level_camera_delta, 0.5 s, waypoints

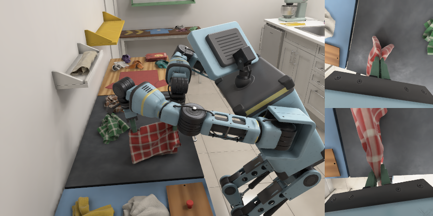R 28 647 1043, -13 99 -1, -24 -3 97, 11. L -151 625 998, 11 99 3, -24 0 97, 2. Base. Camera 1600, -2 46 89, 100 4 0

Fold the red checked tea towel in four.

R473489515501469501494 L494486474501468501499 B500500500
